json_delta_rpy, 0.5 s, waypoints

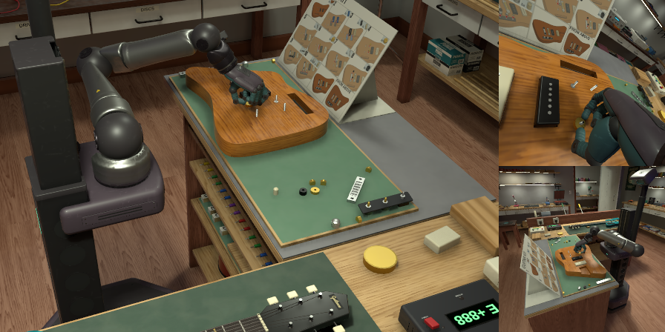R 451 110 917, 1 0 -100, 87 -50 1, 6, tips 17 31 106, 18 62 107, 6 44 66, -10 42 59, -22 40 53. Base. Camera -184 -1321 1831, 33 74 -58, 92 -39 2

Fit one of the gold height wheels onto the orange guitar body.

{"arm": {"position": {"x": -0.6, "y": 2.1, "z": -3.5}, "rotation": {"roll": -0.1, "pitch": 0.3, "yaw": -0.6}, "grip": 0.03, "thumb": {"thumb_x": 0.9, "thumb_y": 1.7, "thumb_z": -0.7}, "index": {"index_x": 0.8, "index_y": -2.9, "index_z": -0.7}, "middle": {"middle_x": 0.0, "middle_y": 0.0, "middle_z": -0.1}, "ring": {"ring_x": -0.1, "ring_y": 0.1, "ring_z": 0.7}, "little": {"little_x": 0.3, "little_y": 0.0, "little_z": -0.1}}}
